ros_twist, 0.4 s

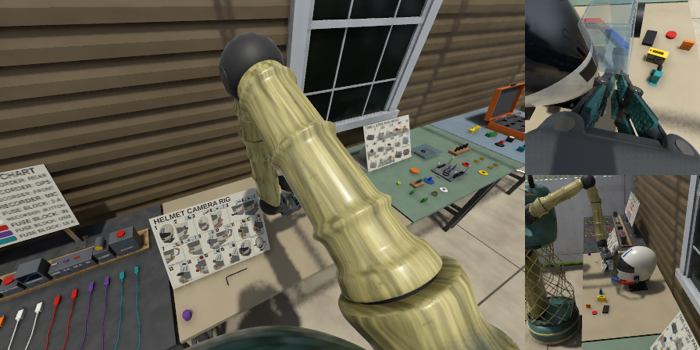R 701 -340 975, 36 -69 -63, -92 -18 -34, 8. Base. Head -15 40. Camera 133 -22 1684, 74 -20 -64, -26 -97 0

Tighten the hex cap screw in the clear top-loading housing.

twist: {linear: {x: 0.007, y: 0.002, z: 0.003}, angular: {x: 0.19, y: -1.02, z: 0.02}}
gripper: {position: 0.000}
cmd_vel: {linear: {x: 0.000, y: 0.000}, angular: {z: 0.000}}
head: {pan: 0.00, tilt: 0.00}
